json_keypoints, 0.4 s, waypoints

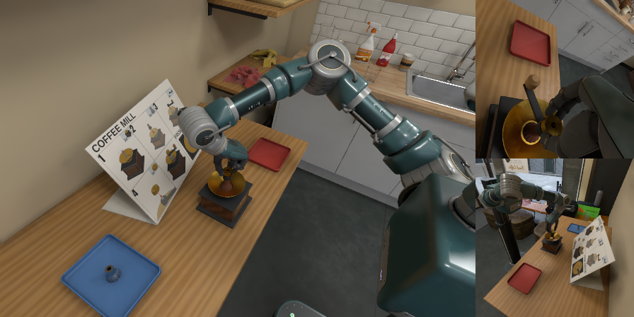R 520 -77 167, 0 2 -100, -42 -91 -2, 22, tips 15 27 124, 24 63 125, 6 65 125, -10 42 56, -22 41 51. Base. Camera 295 365 675, 30 -67 -68, -87 -48 9
{"arm": {"points": [519.5, -79.2, 287.4, 528.7, -58.0, 167.7, 511.2, -96.2, 167.0], "thumb": [15.1, 26.8, 124.4], "index": [24.0, 63.0, 125.2], "middle": [5.6, 64.8, 125.3], "ring": [-10.3, 41.9, 56.1], "little": [-21.7, 41.3, 51.2]}, "base": [0.0, 0.0, 0.000]}

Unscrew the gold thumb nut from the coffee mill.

{"arm": {"points": [519.2, -78.0, 287.0, 512.5, -65.3, 167.1, 525.8, -88.8, 166.9], "thumb": [13.7, 39.4, 121.0], "index": [22.9, 57.4, 123.5], "middle": [6.5, 58.1, 122.7], "ring": [-10.2, 43.5, 55.5], "little": [-21.0, 40.5, 51.9]}, "base": [-0.2, 0.1, 0.000]}
